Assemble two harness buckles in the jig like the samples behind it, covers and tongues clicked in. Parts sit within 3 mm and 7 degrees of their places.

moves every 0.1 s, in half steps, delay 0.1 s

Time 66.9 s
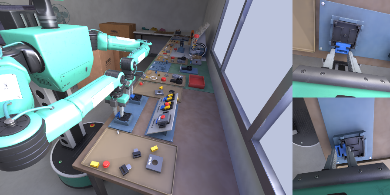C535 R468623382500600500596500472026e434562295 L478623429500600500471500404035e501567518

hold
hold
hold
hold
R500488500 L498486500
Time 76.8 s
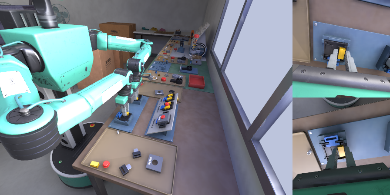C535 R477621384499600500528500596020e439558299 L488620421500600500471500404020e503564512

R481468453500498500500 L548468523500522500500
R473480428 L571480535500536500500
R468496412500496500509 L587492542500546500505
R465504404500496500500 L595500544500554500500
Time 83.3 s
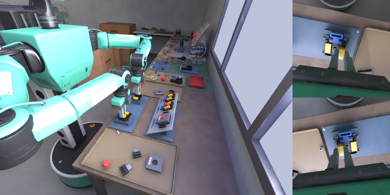C535 R475618376499600501527500596014e433557293 L490618429499600500528500596014e501558521

L498504500
R498498498
hold
hold
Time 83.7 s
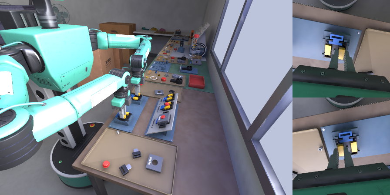C535 R475619376499600501527499596014e432557293 L490619429499600500528500596014e501559521

hold
R498504502500502500500 L498504500
R498510502 L498510500500500502500
R498510500 L498510502
R498506498 L498506502
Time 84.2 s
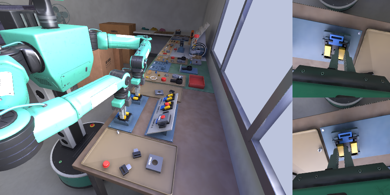C535 R475621376499600501528499596014e432558293 L490621429498600501528500596014e501560521

R496502498 L500502502
hold
R498500500 L498498500
R500502502 L494498498
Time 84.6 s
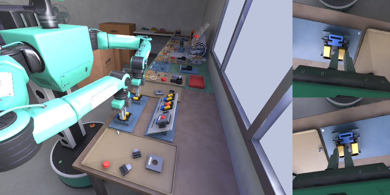C535 R475621376499600501528499596014e432558293 L490621430498600500528500596014e501560521

L496502498
R498502500 L498504500
R498502500
hold
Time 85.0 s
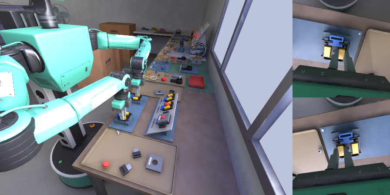C535 R475622376499600501528499596014e432559293 L490621429498600500528500596014e501560521

hold
R498500502500500500510 L500502502500500500510
R498500502500500500506 L500502502500500500506
R498498500 L498502500
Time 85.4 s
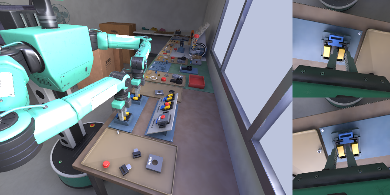C535 R475622376499600501528499596020e432559293 L490621430498600500528501596020e500560521

hold
hold
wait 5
R498494498 L498488500
R498488498500502500500 L498474506502494500500
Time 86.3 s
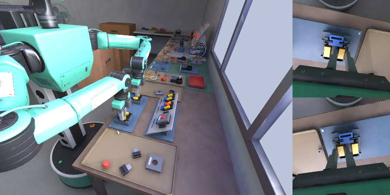C535 R475622375499600501528499596020e432558293 L490621430498600500528501596020e501560521

R498480498500508500500 L502466528502480500500
R496476496500514498500 L506470554500466498500
R493478486500524498500 L510482582500446498500
R492484472500534500505 L513496597500428500505
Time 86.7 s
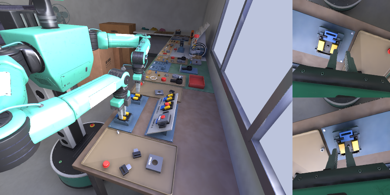C535 R474617374500600501538499593020e430557291 L492615440499600500503500600020e496557532

R490494465500542500500 L513506601500418500500
R489502463498546500500 L513508599500414500500e441494596
R489508463498548500500 L515506597500414500500
R489510463500548500500 L515506599502414500500
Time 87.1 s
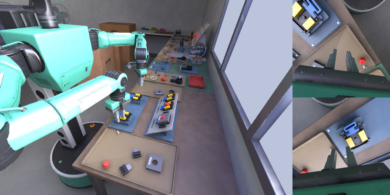C535 R473618366499600500566500575025e424557287 L495617461498600499444500583025e483556554

R488514465500544500500 L513508601502416500500
R490516469500540500500 L513508601500422500500
R492518474500530500500 L512512591500436500500
R495518482500520500500 L509518576502454500500
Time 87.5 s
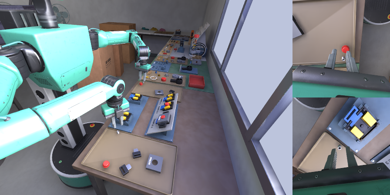C535 R471621359499600501585500553025e417559283 L498619482499600498408500539025e466556570

R495516490500512500500 L505520548502474500500
R498512494 L502520526
L501512510500498500500
hold
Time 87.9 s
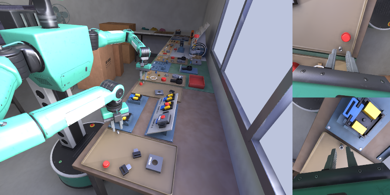C535 R471624358499600501588500548025e416560282 L499623490499600499404499528025e461556574

hold
hold
hold
R498500500
L498498498
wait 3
R498508500500524500500 L498508496
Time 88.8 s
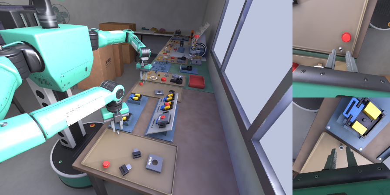C535 R471624358499600501588500548025e416560282 L499623489499600499404499528025e461556574

R498518500500544500500 L500520496
R498522500500538500500 L500522498502498500500
R498518500500522500500 L500518500
R498512500500510500500e504498502 L498510500
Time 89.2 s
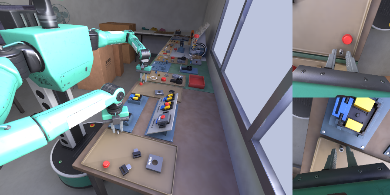C535 R471628358499600501597501524025e416563283 L499628489499600500404499527025e462557573

R498506500500504500484e504496502 L498504500500500498483
hold
L498500498
hold
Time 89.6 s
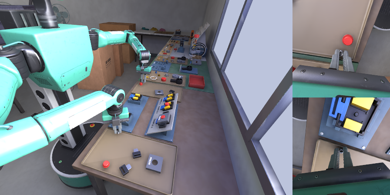C535 R471629358499600501597501523011e417563283 L499628489499600500404500527011e462558573

hold
R498500498500500500497
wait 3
R498492500 L498484500
R498486500 L498468498
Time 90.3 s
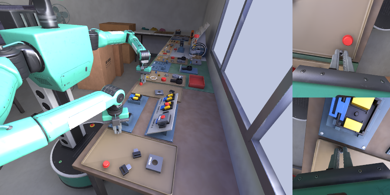C535 R470629358499600501597501523011e416562283 L499628489499600500404499527011e462557573

R498476500500502498500 L495448488
R498468500500504498500 L492436472e521484487
R498458500500512500500 L490446441e548490467
R498454504500520500500 L486466413e572496443
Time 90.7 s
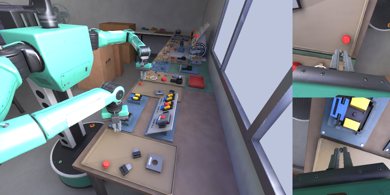C535 R470623358500600500598500521011e416560283 L498617485500600499404500527011e467555570

R503458520500526500500 L483484397
R509464539500532500500 L481492393
R514476555500536500500 L479496393
R514488561500536500500 L479496395
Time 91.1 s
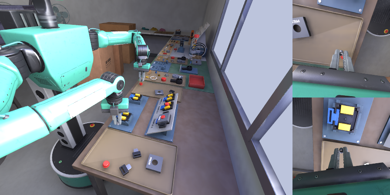C535 R472615364499600500600501500011e423557286 L495614463499600500404499527011e484557552

R512496557500532500500 L481496395e565508401
R512500553500528500500 L481496395e559504396
R509506545500520500500 L479498395498502500500e551504392
R506510536500514500500 L481500401e541506399
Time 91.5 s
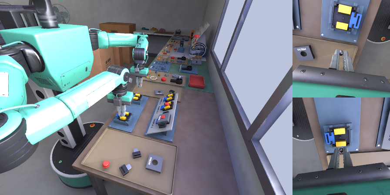C535 R475615376499600500597501477011e433559294 L491614440499600500404499528011e497558530

R504512522500508500500 L484508421
R501514510 L488516443
R498514504 L492520470
R498510502 L497518490
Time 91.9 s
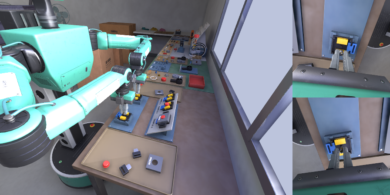C535 R476618380499600500596501472011e436561296 L489616425499600500404499528011e502560516

L498510500
hold
R498500500
hold
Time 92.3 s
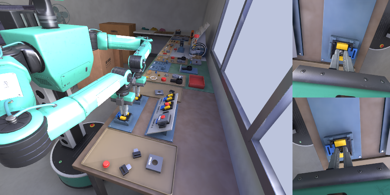C535 R476619380499600500596501473011e436561296 L489618424499600499404499528011e502561516

hold
hold
L498500502
L498500504
hold
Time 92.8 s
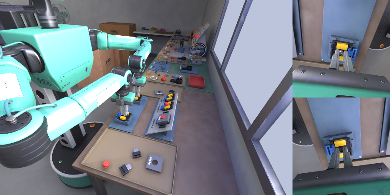C535 R476619380499600500596501473011e436561296 L489618425499600499404499528011e502561517

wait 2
R498500500 L500500502
R498502500500502500500 L500502502
R498504500 L498504502
R500504500 L498504502
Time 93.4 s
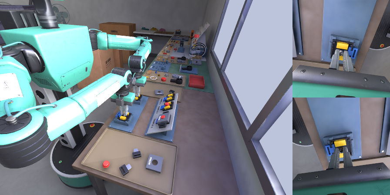C535 R476620380499600500596501472011e436562296 L489619425499600499404499528011e502562517

R498504500 L498504500
R498506502 L498506500
R498506500 L498508500
R498506500 L498506500
